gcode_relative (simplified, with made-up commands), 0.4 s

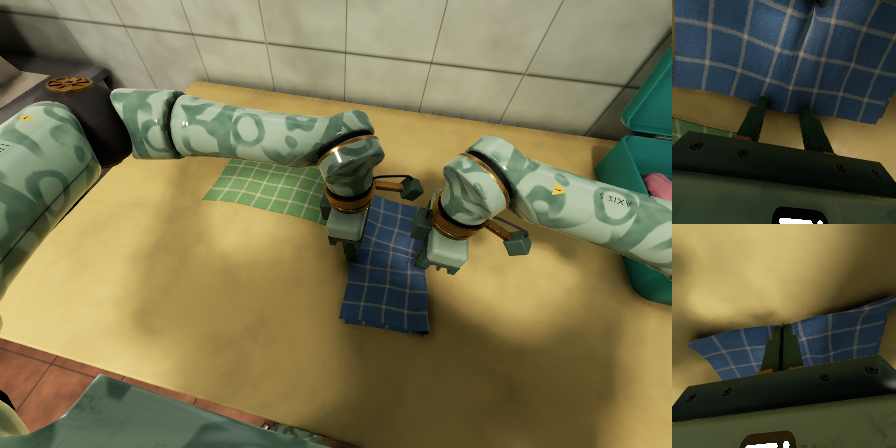R 458 -61 794, 1 10 -99, -100 -3 -1, 2. L 460 56 798, 0 -11 -99, -100 -1 0, 43. Base. Head 15 55. Camera 187 19 1245, 55 15 -82, 26 -97 0

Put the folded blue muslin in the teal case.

T1 G91 G1 X0.0 Y0.0 Z0.0 A0.0 B0.0 C0.0 S1.8
T2 G91 G1 X0.2 Y-0.3 Z-4.2
